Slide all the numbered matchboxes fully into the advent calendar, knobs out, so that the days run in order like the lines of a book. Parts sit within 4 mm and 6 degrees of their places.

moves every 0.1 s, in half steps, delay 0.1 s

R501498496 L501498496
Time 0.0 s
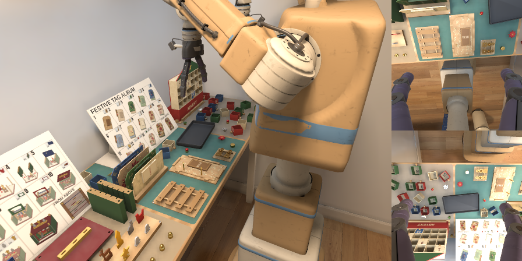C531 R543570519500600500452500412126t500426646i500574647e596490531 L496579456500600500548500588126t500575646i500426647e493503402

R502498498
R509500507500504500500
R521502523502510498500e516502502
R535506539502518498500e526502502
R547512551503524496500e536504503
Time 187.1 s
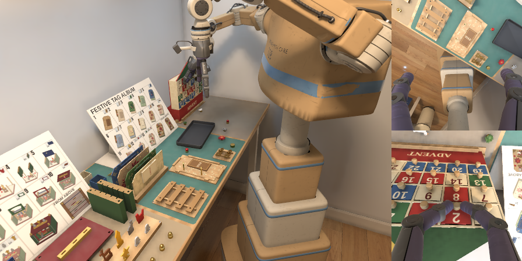C531 R482620588455587520457499410011t500486646i500513647e555542604 L503579455500600500486500599126t500575646i500426647e533502410

R533496485t500493500i500507500
R564496477t500496500i500505500
R591496485
R607496504e579458514
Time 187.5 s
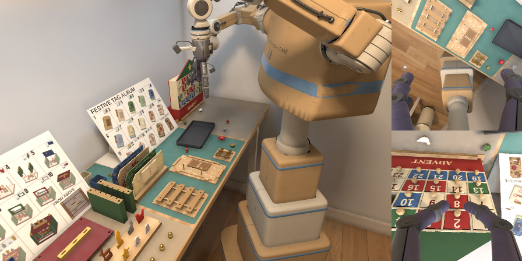C531 R496620585455587521457499410022t500480646i500519647e561539606 L503579455500600500486500599126t500575646i500426647e533502410

R610496520e602450507
R609498528e616448497
R608498534
R610496534
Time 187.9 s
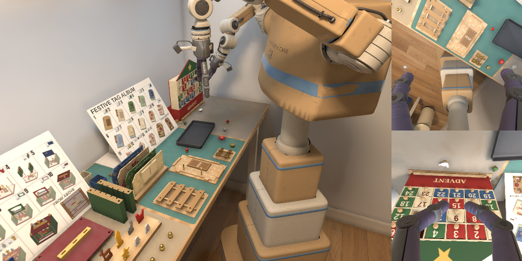C531 R515620590455587521457499410022t500480646i500519647e584528605 L503579456500600500486500599126t500575646i500426647e533502410

R608494534
R606496534e630478444
R606498534
R605498532e593470433
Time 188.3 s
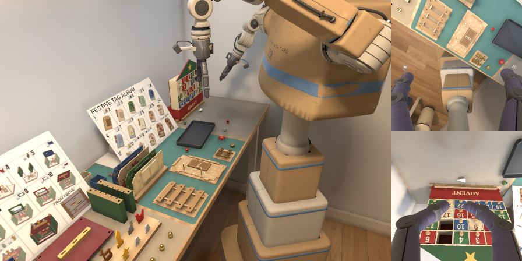C531 R540620599455587520456498410022t500480646i500519647e611521594 L503579455500600500486500599126t500575646i500426647e533503410

R591498530e552460447
R569496522e519460466
R538496514e502474486
R516498504
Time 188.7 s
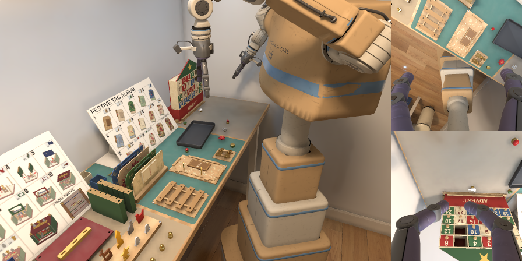C531 R552619603455587520457498410022t500480646i500519647e619514586 L503579455500600500486500599126t500575646i500426647e533503410

hold
hold
R503496496
B503502505
B509506513
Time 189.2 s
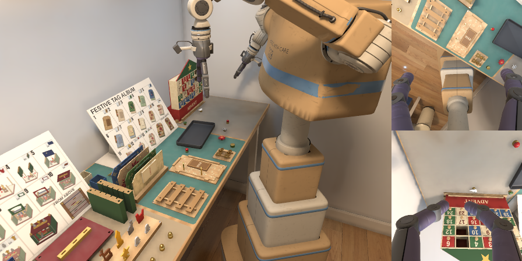C531 R551620603455587520457498410022t500480646i500519647e618514585 L503579455500600500485500599126t500575646i500426647e533503410

B516511523
B523516532
B529520541
B534524549
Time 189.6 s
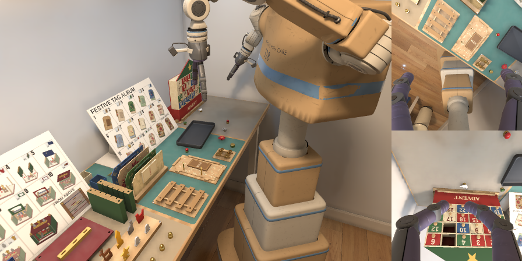C531 R535620594453587517464498407022t500480646i500519647e599513580 L498579443500600500478500598126t500575646i500426647e530503397

B539528557
B544532563
B547534567
B548536570
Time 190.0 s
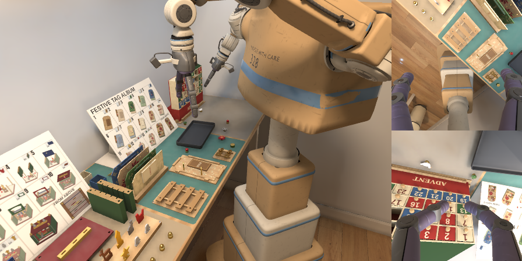C531 R500620568451587509480498402022t500480646i500519647e564513564 L488579413500600500462500592126t500575646i500426647e528503372

B549537573
B550538574
B551538574
B549536571
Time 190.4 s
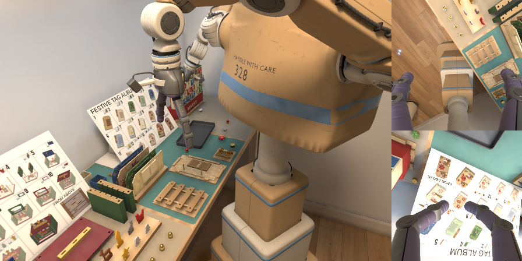C531 R463620527451587498501499400022t500480646i500519647e526513537 L484579373500600500443500582126t500575646i500426647e531502342

B547534568
B543532563
B539529557
B535525550
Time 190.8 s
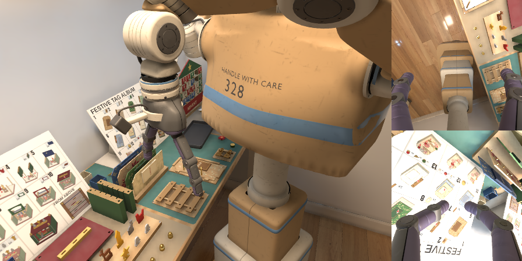C531 R437620485452587489520499402022t500480646i500519647e498514508 L487579337500600500429500570126t500575646i500426647e540502317

B529520541
B523517533
B517512525
B510506514
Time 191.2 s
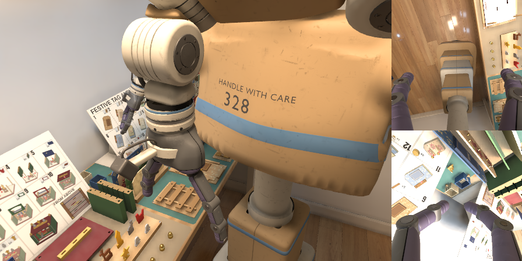C531 R426620457454587483531499405022t500480646i500519647e485514490 L492579317500600500421500561126t500575646i500426647e546502304

hold
hold
hold
hold
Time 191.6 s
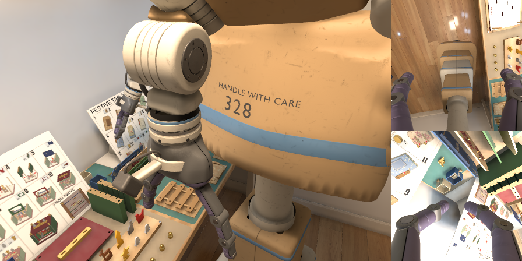C531 R424620454454587482533498406022t500480646i500519647e484514488 L493579315500600500420500560126t500575646i500426647e546502303

hold
R484510496500520486500t500491500i500508500e422482482
R467526493500540472500t500483500i500516500e360480463
R449542488498556459500 L500498502
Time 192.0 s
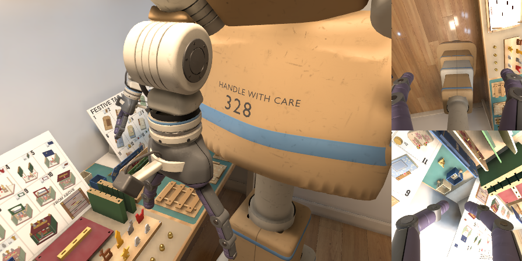C531 R422621453458590486524496403030t500476646i500522647e470511485 L494579314500600500420500560126t500575646i500426647e546503303

R439548487499566455500i500510499
R437550489499572451500
R439548491501572452500
R441546491501572452500i500501500
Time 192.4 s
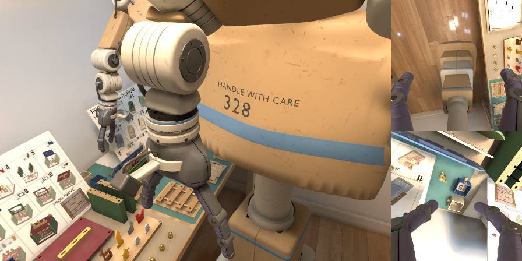C531 R410632452487599499476495403055t500464646i500535646e443520474 L493579314500600500420500560126t500575646i500426647e547502303

R443546492501568454500
R455552489500556462500
R471558488500540474500
R487558490502520488500
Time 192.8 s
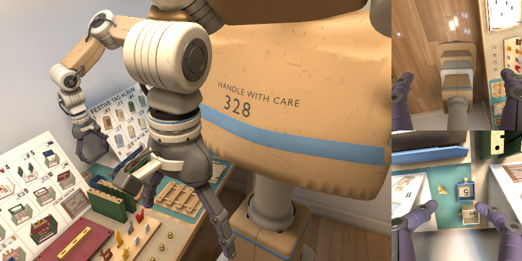C531 R400644449517599497438509422056t500463646i500535647e428541461 L493579314500600500420500560126t500575646i500426647e547502303

R499552492
R505532497
R502510498500500502500
hold
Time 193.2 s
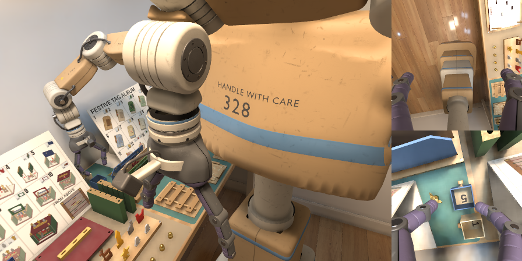C531 R399653448520598497434512426056t500463646i500535647e426548457 L493579314500600500420500560126t500575646i500426647e547502303

hold
R504496501
hold
R504504501
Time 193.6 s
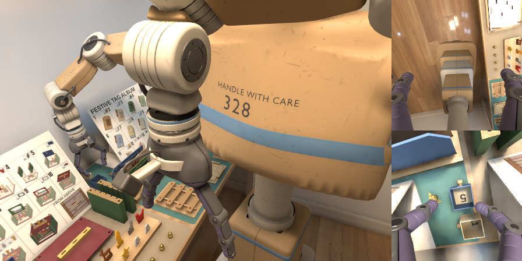C531 R398653448520598497434511426056t500463646i500535647e426548457 L493579314500600500420500560126t500575646i500426647e547502303

R502522498
R503536496
R503540496
R503538494
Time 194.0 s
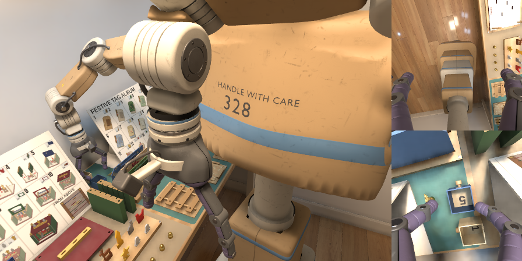C531 R398660447521598496434511426056t500463646i500535647e425553454 L493579314500600500420500560126t500575646i500426647e547502303

R503532494
R505526497t500505500i500495500
R504514499
R504506499t500505500i500495500
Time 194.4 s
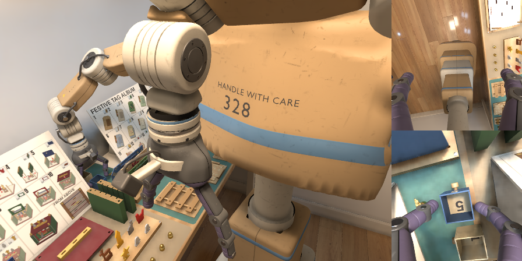C531 R398666446520598497434511426049t500467646i500533647e425559451 L493579314500600500420500560126t500575646i500426647e547502303

R504500499t500506500i500495500
Rt500506500i500495500
Rt500501500i500499500
Rt500503499i500495499
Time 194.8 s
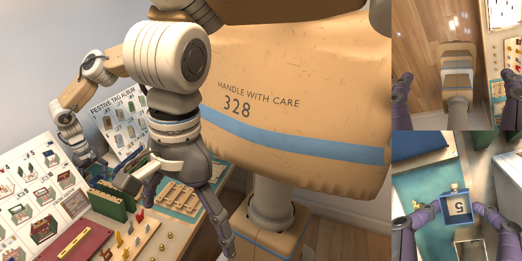C531 R398667446520598497434511426044t500470647i500530647e425559450 L493579314500600500420500560126t500575646i500426647e547502303

Rt500507498i500489498
R504484503
R503456507t500508498i500489497
R504430511
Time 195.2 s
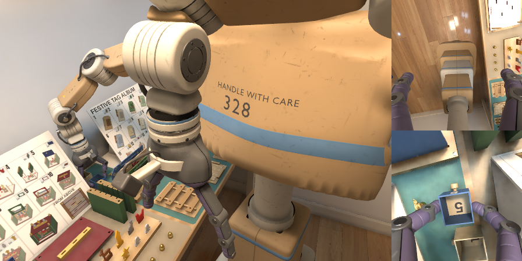C531 R398663447520598497434511426041t500471646i500529647e425556452 L493579314500600500420500560126t500575646i500426647e547502303

R506418513
R508418513500500500500
R508418515
R523422520500502500500
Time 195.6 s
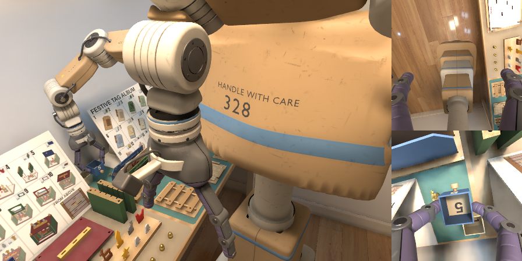C531 R398647449519598497434511426041t500471646i500529646e428543460 L493579314500600500420500560126t500575646i500426647e547502303

R556430531500504500500e539426552
R584444547498508500500
R592456564498512498500
R585468579501514496500
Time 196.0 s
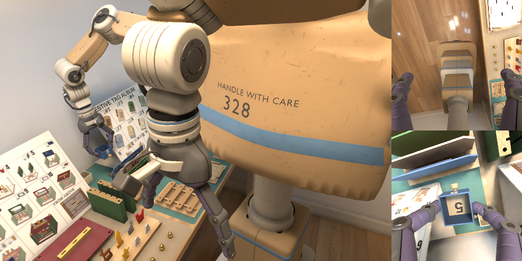C531 R412635458518598496430510430041t500471646i500529646e438526471 L493579314500600500420500560126t500575646i500426647e547502303

R576478590500514498500
R569482591500512498500
R561482580498510500500
R546486557
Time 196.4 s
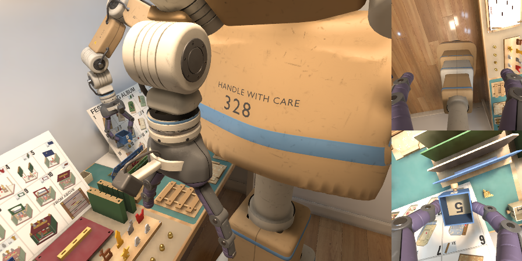C531 R427631478519598494423511437041t500471646i500529646e448517477 L493579314500600500420500560126t500575646i500426647e546503303

R524490526
R509494507
hold
R502498500
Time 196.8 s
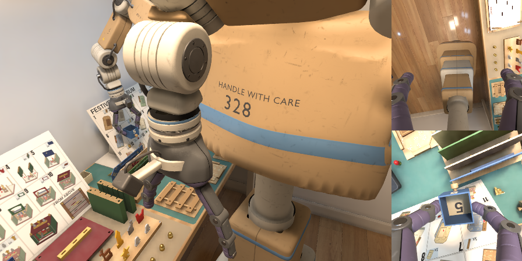C531 R429631480519598494423511437041t500471646i500529646e450516478 L493579314500600500420500560126t500575646i500426647e546503303

hold
R504498501500502500500
R502498498
hold
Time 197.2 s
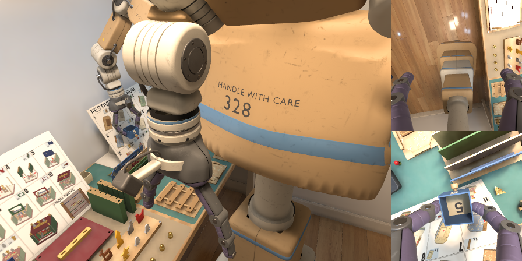C531 R429631480519598494423511437041t500471646i500529646e450516478 L493579314500600500420500560126t500575646i500426647e547503303

hold
hold
hold
B496499496
B487496487
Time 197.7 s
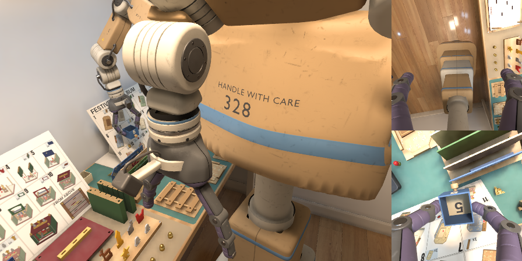C531 R429631480519598494423511437041t500471646i500529646e451516478 L493579314500600500420500560126t500575646i500426647e546503303

B476492476
B466490465
B458488456
B450486449
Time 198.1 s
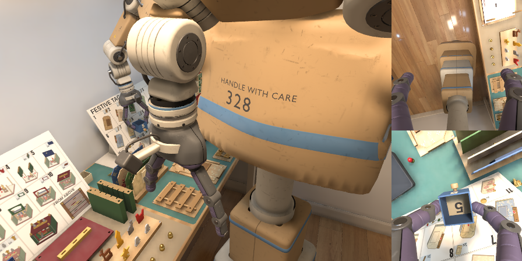C531 R441631500519598492418511444041t500471646i500529646e466516500 L492579330500600500425500566126t500575646i500426647e544502317

B444484444
B440483439
B437482436
B436482435
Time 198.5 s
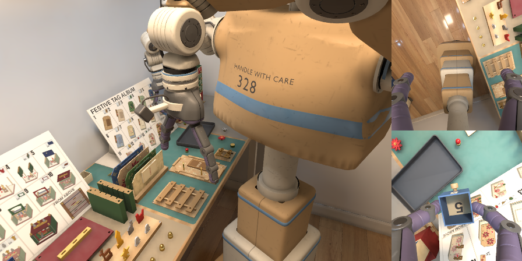C531 R471631538517598490410511458041t500471646i500529646e497516536 L494579362500600500437500578126t500575646i500426647e543502341

B440483438
B444484443
B448485448
B456487456
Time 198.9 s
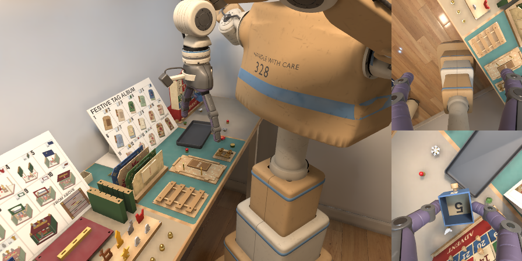C531 R510631573515598487404511475041t500471646i500529646e533516565 L501579395500600500452500588126t500575646i500426647e546503365

B466490465
B476493475
B486496486
hold
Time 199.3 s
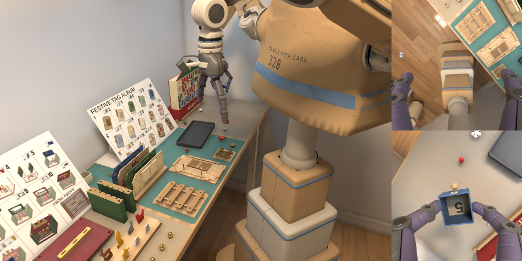C531 R534631588513598485402511484041t500471646i500529646e552516576 L509579413500600500460500592126t500575646i500426647e549503376

hold
hold
hold
hold
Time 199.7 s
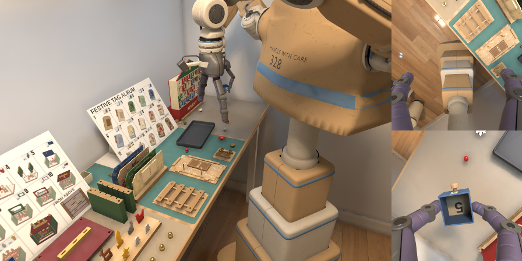C531 R534631588513598485402511484041t500471646i500529646e552516576 L508579413500600500460500592126t500575646i500426647e549503377

hold
hold
hold
R502522498
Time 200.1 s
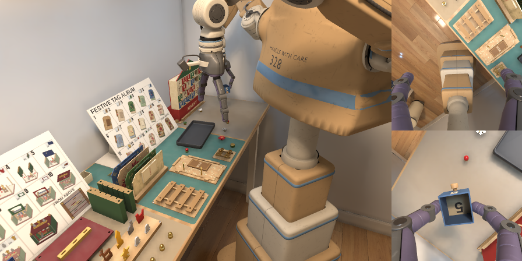C531 R534631589513598485402511484041t500471646i500529646e552516576 L508579413500600500460500592126t500575646i500426647e549503377

R502552500500498500500
R502574500
R504584501500498502500
R504588501500498502500
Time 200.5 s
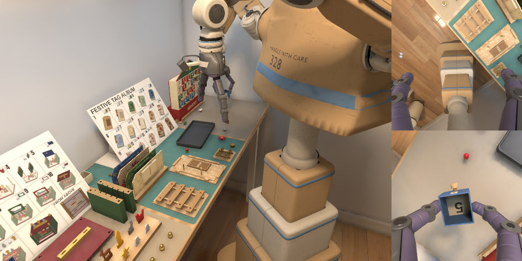C531 R534643589514598485402511483041t500471646i500529646e545527578 L508579413500600500460500592126t500575646i500426647e549503377

R502586498
R502572498502498502500
R502552498502498502500e449548488 L504498499
R504540499e449544486
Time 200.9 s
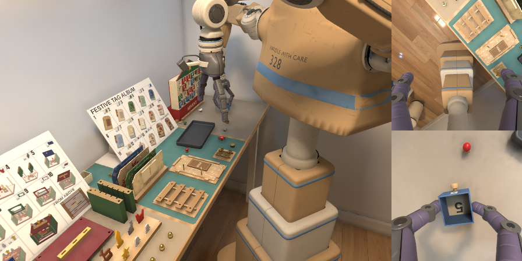C531 R534660589513598484402510481041t500471646i500529646e535540577 L508579413500600500460500592126t500575646i500426647e549502377

R504532499t500506499i500492499
R504518499t500502500i500497500
R502504498t500499500i500501500
Rt500497500i500503500
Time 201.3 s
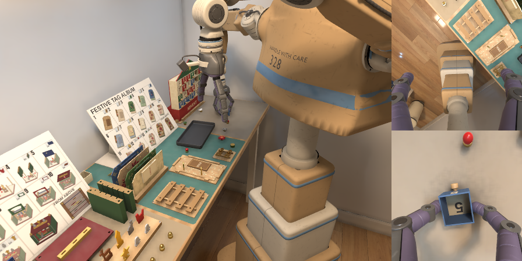C531 R534667589513598485402510481042t500471646i500529647e530545575 L508579413500600500460500592126t500575646i500426647e549502377

Rt500495500i500505500
Rt500493500i500506500
Rt500495500i500504500
Rt500498500
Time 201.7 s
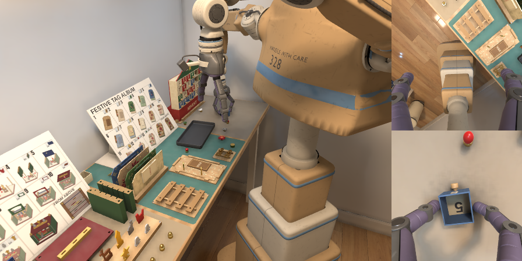C531 R534667589513598485402510481055t500464646i500535647e530544575 L508579413500600500460500592126t500575646i500426647e549502377

hold
hold
R504492499
R506468501e511476506 Le499502506
R510448499504498503500t500506500i500494500e527448508
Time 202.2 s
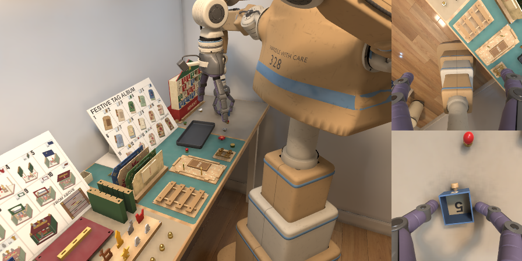C531 R534664589513598485402510481055t500464646i500535647e531542576 L508579413500600500460500592126t500575646i500426647e549503377

R517454482527490512500t500512500i500488500e535432509
R520476459549480523500t500513500i500488500
R521492442562474529500t500511500i500488500
R519500438564474532500t500504499i500494499
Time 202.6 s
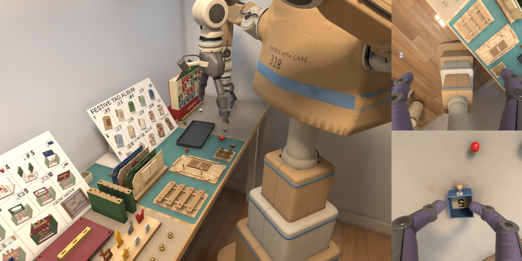C531 R537659583499599515404503471030t500477646i500524647e536533577 L508579413500600500460500592126t500575646i500426647e549503377

R516502448554480528500t500502499i500498499
R516502460545484523500t500505498i500494498
R518500476532490515500t500499500i500501500e472600482
R516498490t500502499i500496499
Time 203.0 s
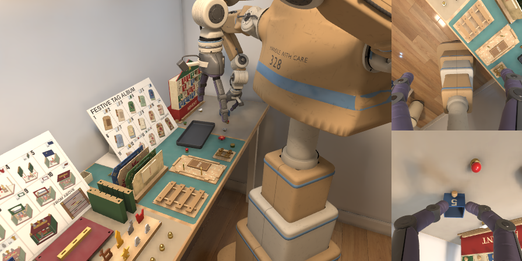C531 R539659575481588544408500460021t500481645i500519645e528551574 L508579413500600500460500592126t500575646i500426647e549503377

Rt500504499i500492498
hold
Rt500504499
Rt500497502i500506503
